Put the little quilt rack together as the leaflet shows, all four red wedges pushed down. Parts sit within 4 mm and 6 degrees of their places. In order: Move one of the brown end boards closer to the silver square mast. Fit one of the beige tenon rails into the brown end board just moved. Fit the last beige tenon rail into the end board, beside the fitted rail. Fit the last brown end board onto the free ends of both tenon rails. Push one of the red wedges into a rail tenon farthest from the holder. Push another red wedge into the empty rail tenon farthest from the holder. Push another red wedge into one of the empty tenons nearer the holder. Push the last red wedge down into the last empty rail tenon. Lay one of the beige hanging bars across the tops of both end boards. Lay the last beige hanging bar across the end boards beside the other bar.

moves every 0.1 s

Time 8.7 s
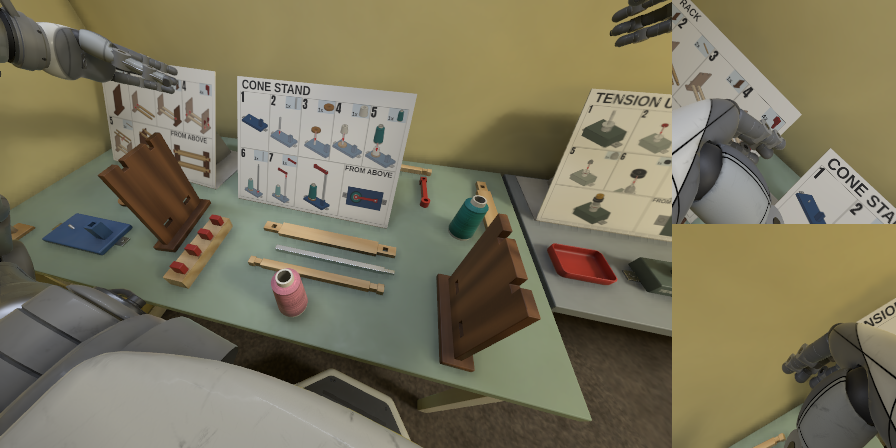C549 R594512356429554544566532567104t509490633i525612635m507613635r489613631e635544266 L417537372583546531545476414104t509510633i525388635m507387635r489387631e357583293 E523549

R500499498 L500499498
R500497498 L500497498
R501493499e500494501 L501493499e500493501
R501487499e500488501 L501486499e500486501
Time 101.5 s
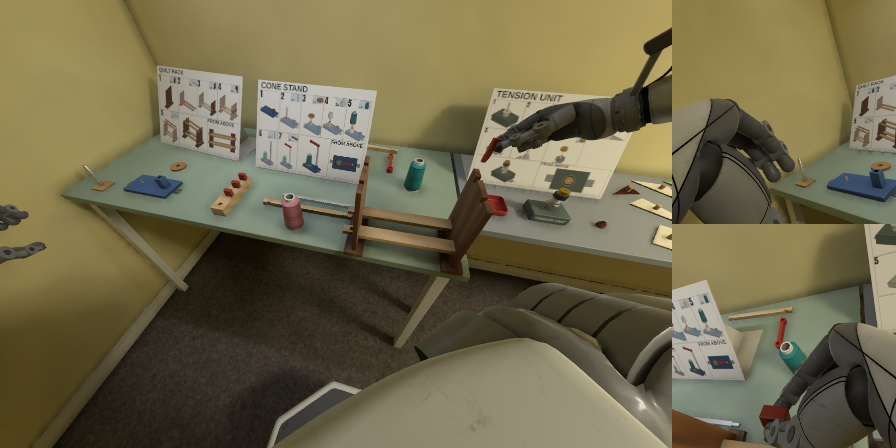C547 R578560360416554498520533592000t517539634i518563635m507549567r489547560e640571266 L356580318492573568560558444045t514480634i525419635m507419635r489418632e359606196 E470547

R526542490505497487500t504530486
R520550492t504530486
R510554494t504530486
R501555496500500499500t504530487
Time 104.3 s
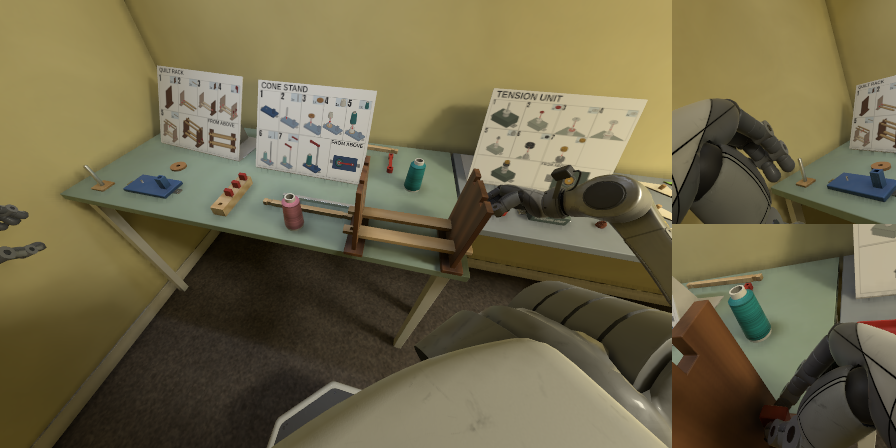C547 R581606358425566504524522594000t517539634i517563635m507549567r489547560e631596251 L356580318492573568560558444045t514480634i525419635m507419635r489418632e359606196 E470547

R500500501501500500500t505529487
R500500498505500499500t505529487
R499500494509500498500t505529487
R498502490513500497500t505529487
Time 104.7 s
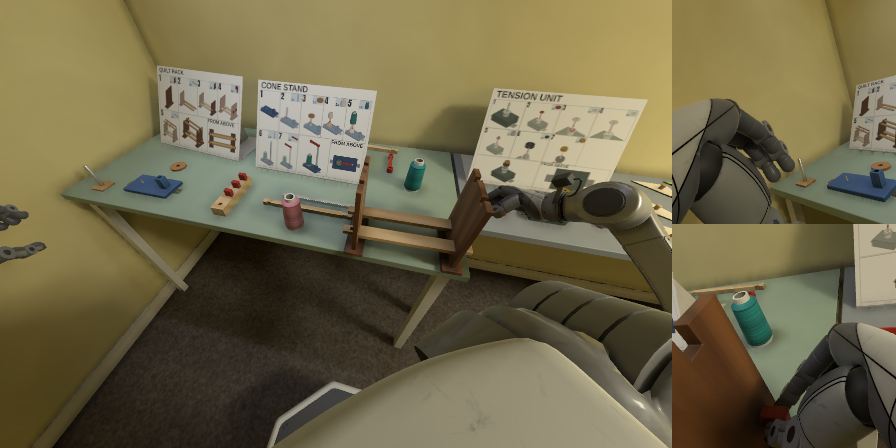C547 R581607357426567510525513596000t517539634i517563635m507549567r489547560e630599249 L356580318492573568560558444045t514480634i525419635m507419635r489418632e359606196 E470547

R498503491513501497500t505529487
R499501494508501498500t505529487
Rt505529487
Rt505529487
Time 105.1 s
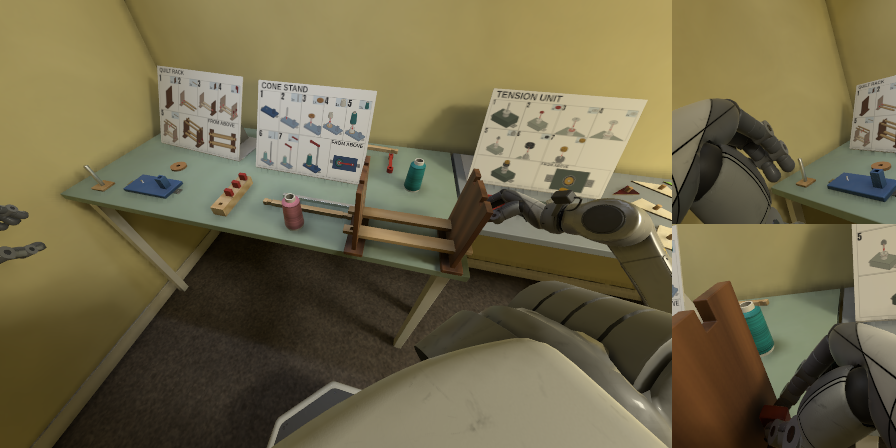C547 R581608356428568517526503597000t517539634i517563635m507549567r489547560e625604243 L356581318492573568560558444045t514480634i525419635m507419635r489418632e359606196 E470547

Rt505529487
R500501499t505529487
R499505499t505529487
R498507499t505529487
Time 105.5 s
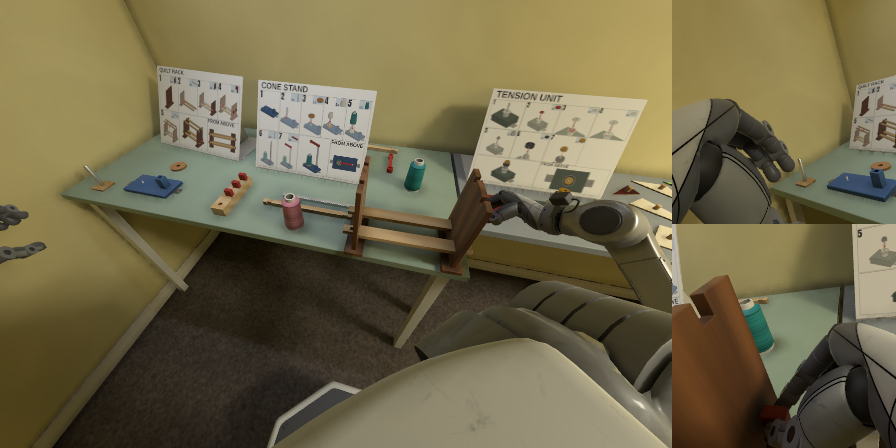C547 R581609356428567517526503597000t517539634i517563635m507549567r489547560e625605243 L356580318492573568560558444045t514480634i525419635m507419635r489418632e359606196 E470547

R499508499t505529487
R500507499500499500500t503518493i503480492
R500507499t500503499i500497499
R500506499t500499500i500501500
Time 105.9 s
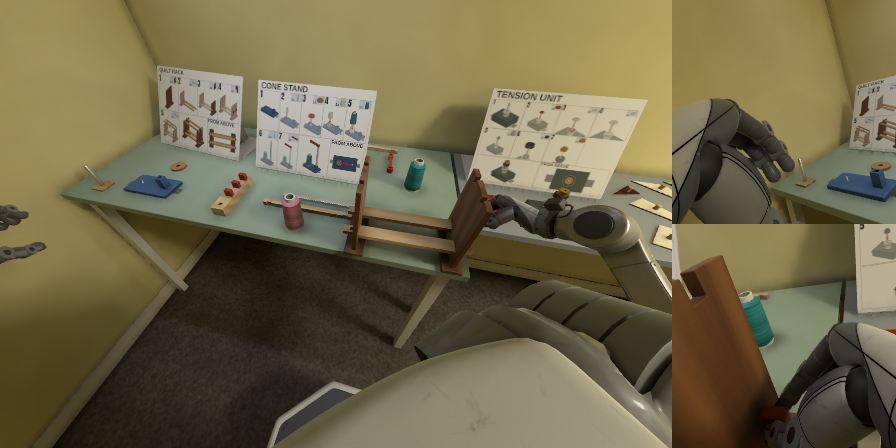C547 R580612356428567516525503597002t516538634i517564636m507549567r489547560e624606242 L356580318492573568560558444045t514480634i525419635m507419635r489418632e359606196 E470547

hold
R500500499t500500499
Rt500499500i500501500
Rt500497500i500504500
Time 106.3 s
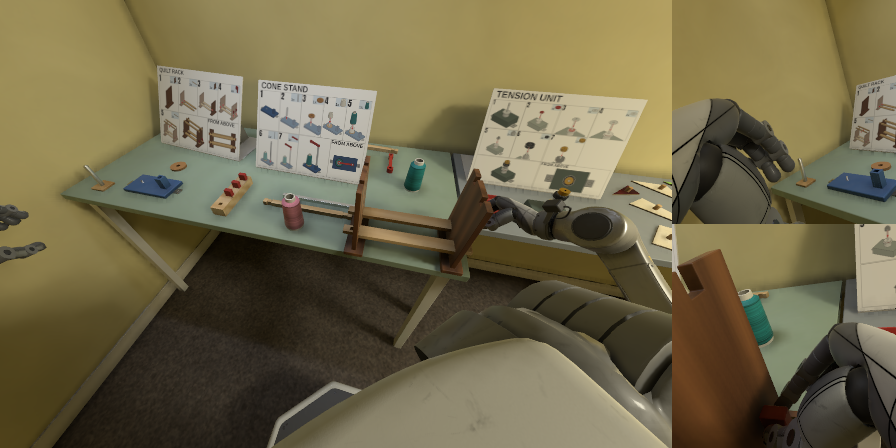C547 R580613356428567516525503597005t516536634i517566636m507549567r489547560e623607242 L356580318492573568560558444045t514480634i525419635m507419635r489418632e359606196 E470547

Rt499494500i499506499m500500502r500498504
Rt499495500m500498508r500499505
Ri499502500m500499506r500499506
Rm500499508r500499506
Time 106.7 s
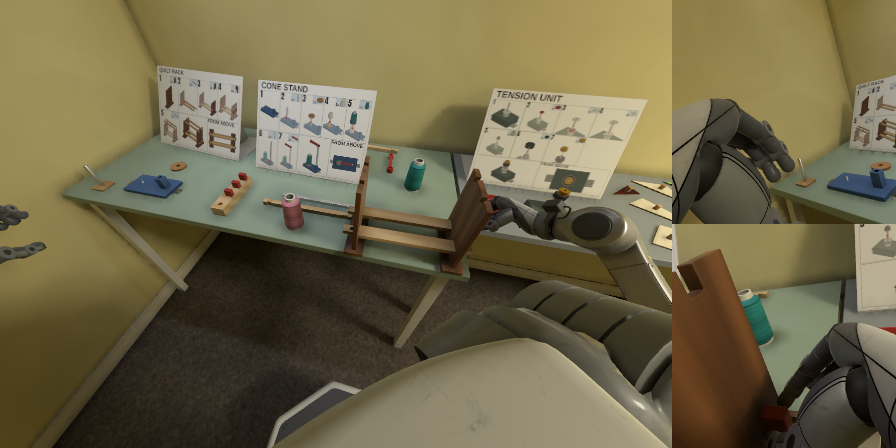C547 R580613356428567516525503597012t515531634i516571635m507547574r489545566e623607242 L356580318492573568560558444045t514480634i525419635m507419635r489418632e359606196 E470547

R501495498
R504484498m499500505r500498504
R507471498t500499501r500499502
R510459498
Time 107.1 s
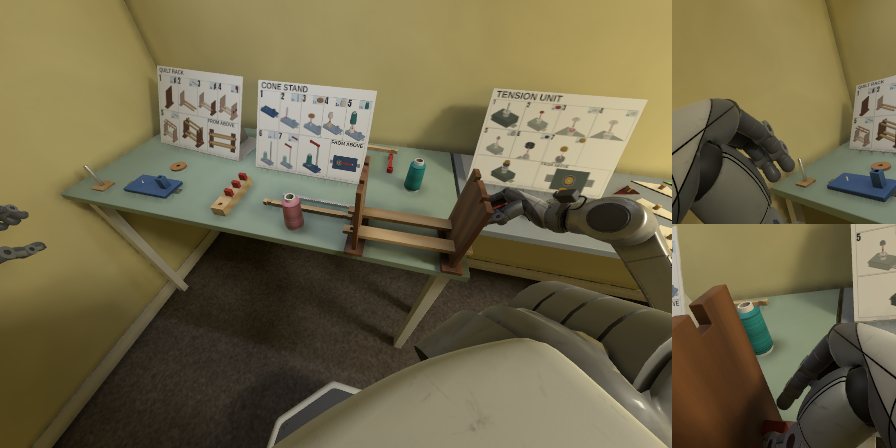C547 R582607355428567517525503597012t515531634i516571636m507547579r489543571e626603242 L356580318492573568560558444045t514480634i525419635m507419635r489418632e359606196 E470547

R510451498m500500501
R507447500
R502444504
R496444509
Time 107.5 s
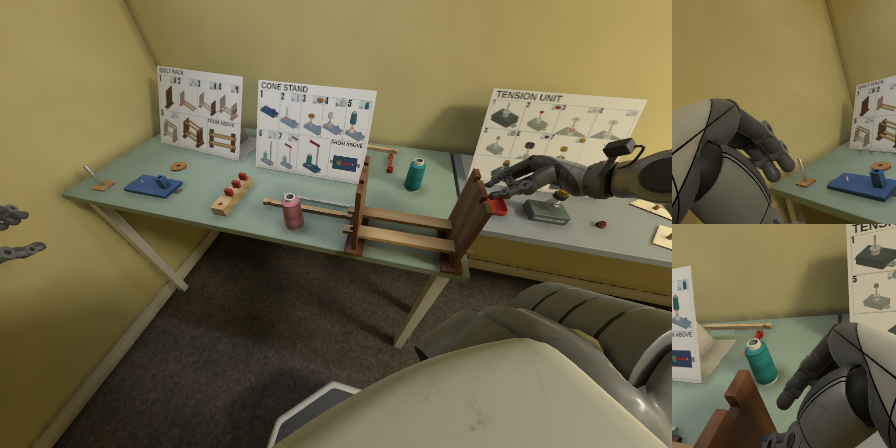C547 R585585356428568516525503597013t515530635i516571636m507547580r489543571e633591248 L356580318492573568560558444045t514480634i525419635m507419635r489418632e359606196 E470547

R488447512e517463528
R479450516500500502500e514463534
R472456518500497504500e509469540
R466462521498493509500e504479546
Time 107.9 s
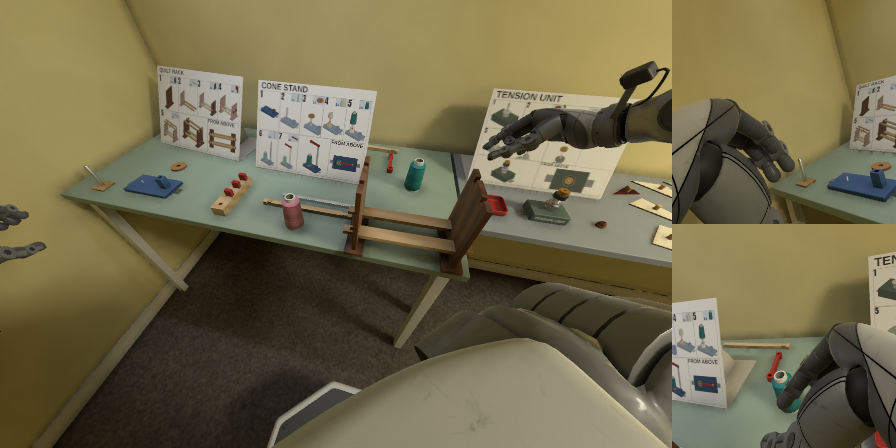C547 R575562364425565513522505598012t515530635i516571636m507547580r489543571e639575263 L356581318492573568560558444045t514480634i525419635m507419635r489418632e359606196 E470547

R461468522497489513500e500486548
R458473523497488515500
R456476522497489515500
R453479521497490514500
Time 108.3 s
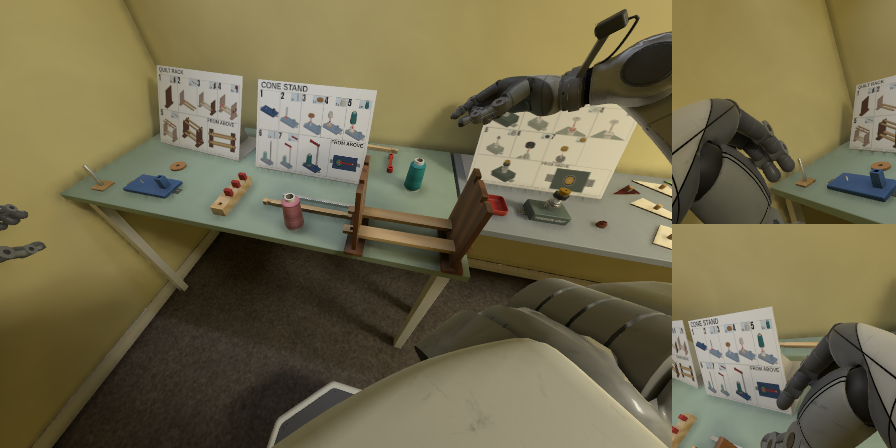C547 R557550373413549496503513599012t515530635i516571636m507547580r489543571e638569283 L356580318492573568560558444045t514480634i525419635m507419635r489418632e359606196 E470547

R451482521498491512500
R450484520498491511500e489485540
R449486519498492511500
R448488519498494510500
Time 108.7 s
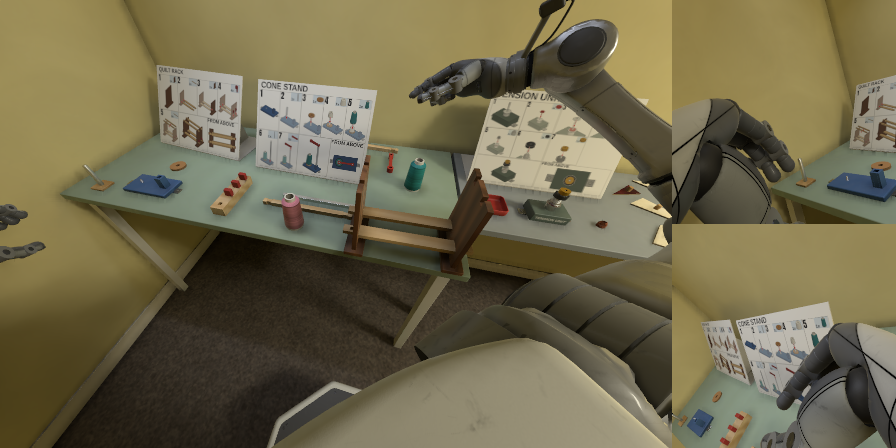C547 R535543381408534483488517598012t515530635i516571636m507547580r489543571e633563301 L356580318492573568560558444045t514480634i525419635m507419635r489418632e359606196 E470547

R447490518499495508500
R447492517499496507500
R447494516499496506500
R450495514500497504500
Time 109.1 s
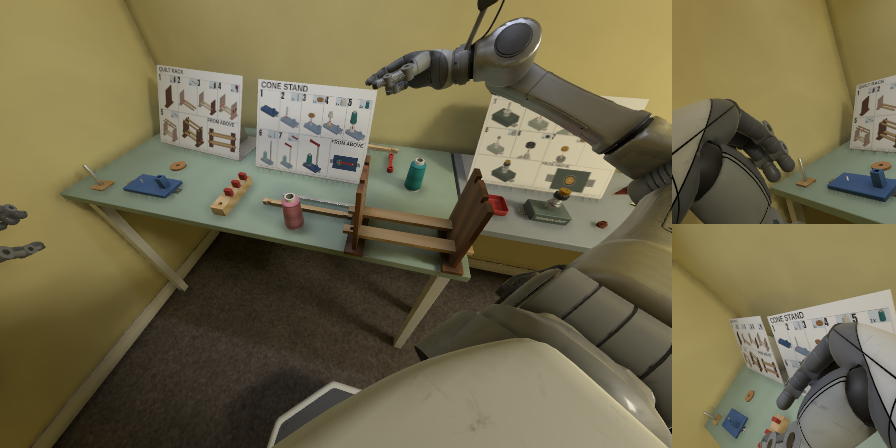C547 R515540387407527476480517596012t515530635i516571636m507547580r489543571e625554317 L356580318492573568560558444045t514480634i525419635m507419635r489418632e359606196 E470547

R452496513500499503500
R452497513500500503500
R451499512500500502500e469503538
R447500511
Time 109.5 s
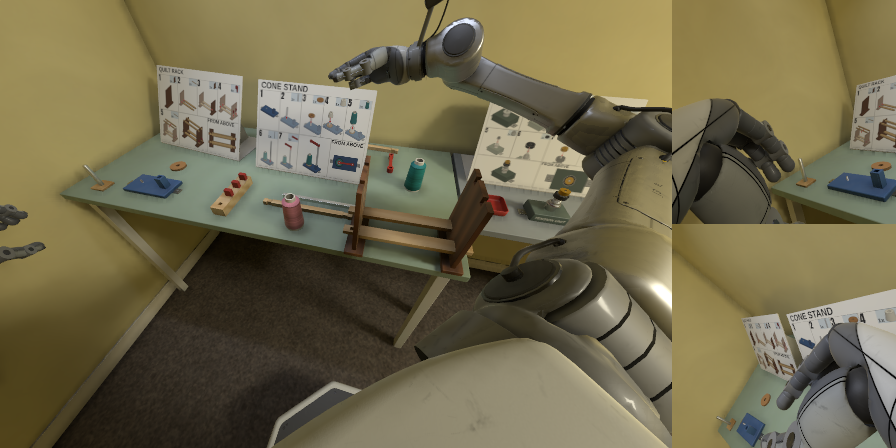C547 R493539394406523473477517596012t515530635i516571636m507547580r489543571e614550331 L356581318492573568560558444045t514480634i525419635m507419635r489418632e360606196 E470547

R444502510501501499500
R443503509502502498500
R442505508502503496500
R442507506502504495500
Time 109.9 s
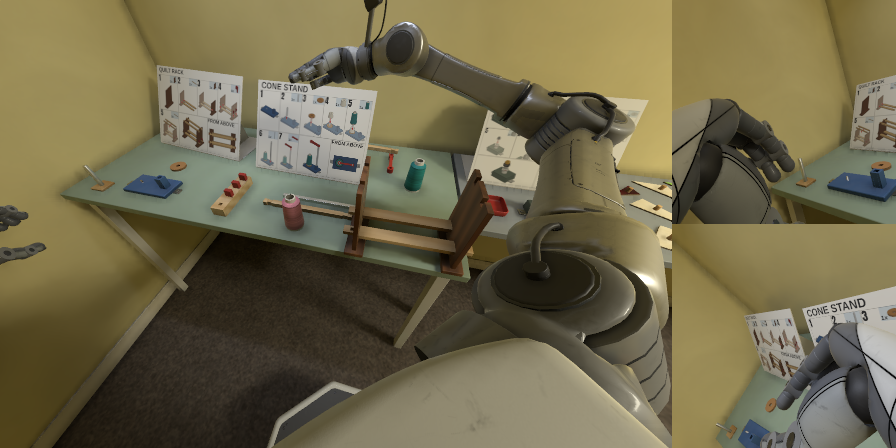C547 R472541398407526475479517596012t515530635i516571636m507547580r489543571e598550346 L356581318492573568560558444045t514480634i525419635m507419635r489418632e360606195 E470547

R442509505502506493500
R443513503503507491500
R444515502504508490500
R445519499504509488500
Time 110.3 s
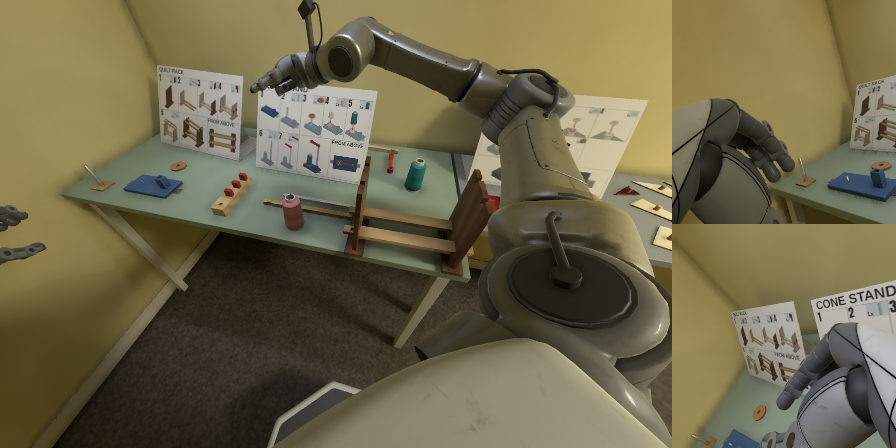C547 R446548401409538486491515598012t515530635i516571636m507547580r489543571e579544357 L356581318492573568560558444045t514480634i525419635m507419635r489418632e360606195 E470547

R446523497504510487500
R448528495504511485500
R451532493505513484500
R456537490506514483500
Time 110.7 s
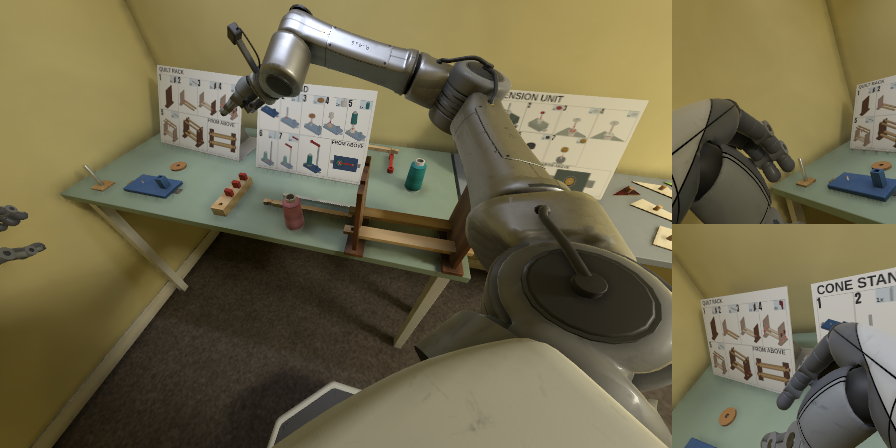C547 R429559401416554500507511599012t515530635i516571636m507547580r489543571e555541363 L356581318492573568560558444045t514480634i525419635m507419635r489418632e360606195 E470547

R461541488506514483500
R467545487505511485500
R473550487503508489500
R481554488502504494500
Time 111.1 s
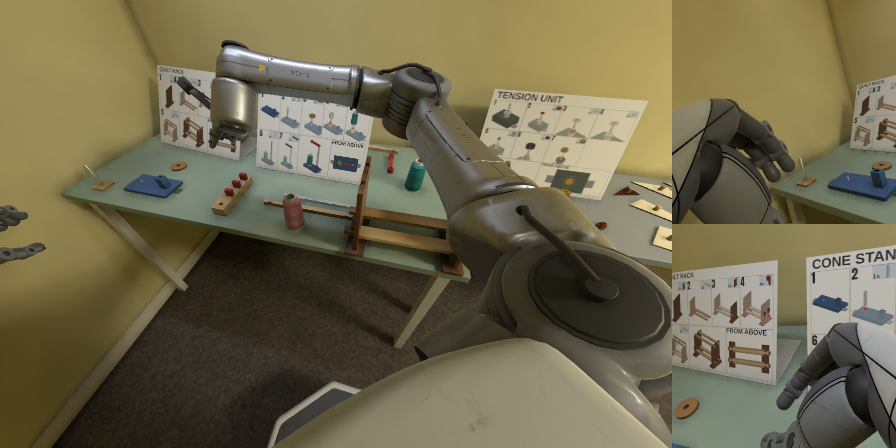C547 R415581397431570517525501597012t515530635i516571636m507547580r489543571e532543364 L356581318492573568560558444045t514480634i525419635m507419635r489418632e360606195 E470547

R487555489
R492554491
R495554493
R498548495
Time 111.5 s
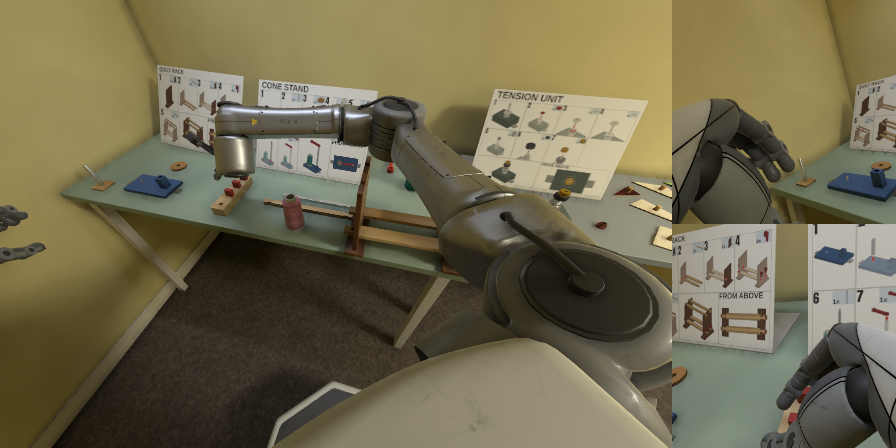C547 R411604394432571518525500597012t515530635i516571636m507547580r489543571e525555363 L356581318492573568560558444045t514480634i525419635m507419635r489418632e360606195 E470547

R500540497
R501524498
hold
R501500499
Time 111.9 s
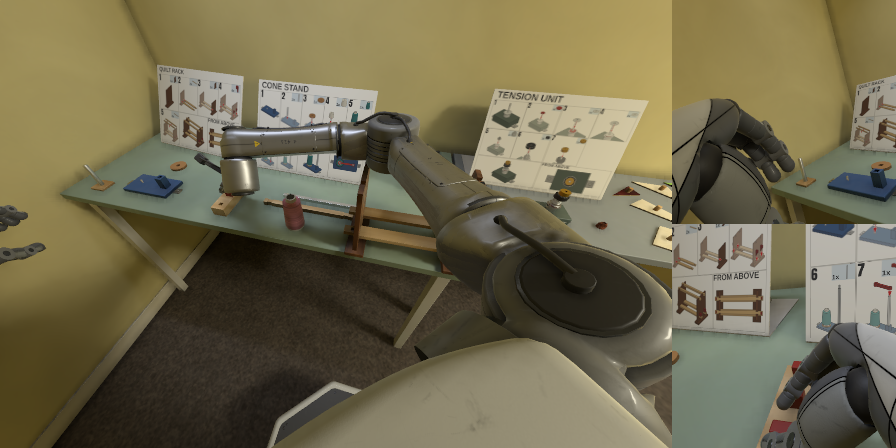C547 R411613393432571518525500597012t515530635i516571636m507547580r489543571e524562362 L356581318493573568560558444045t514480634i525419635m507419635r489418632e360606195 E470547

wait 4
R502498500
hold
hold
hold
R502506499
